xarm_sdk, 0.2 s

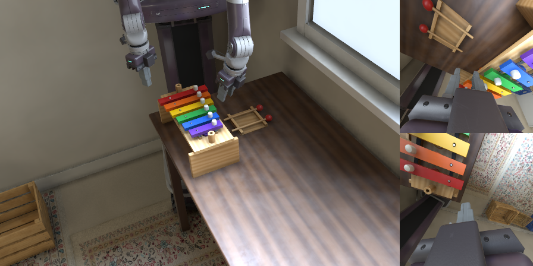R 357 -170 935, 1 1 -100, 71 -70 0, 0. L 425 89 882, -27 -22 -94, 64 -77 0, 30. Base. Camera 1608 -56 1743, -76 3 -65, 12 99 -10
right.set_servo_cartesian([356.8, -170.0, 934.6, 179.9, -0.5, 45.6])
right.set_gripper_position(0)
left.set_servo_cartesian([425.4, 89.4, 882.4, -179.8, 20.5, 39.6])
left.set_gripper_position(271)
base.move(0.0, 0.0, 0.0)

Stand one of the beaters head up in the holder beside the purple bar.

right.set_servo_cartesian([356.8, -169.9, 934.5, 179.9, -0.5, 45.6])
left.set_servo_cartesian([426.3, 102.1, 871.9, -179.9, 23.3, 48.6])
base.move(0.0, -0.1, 0.0)
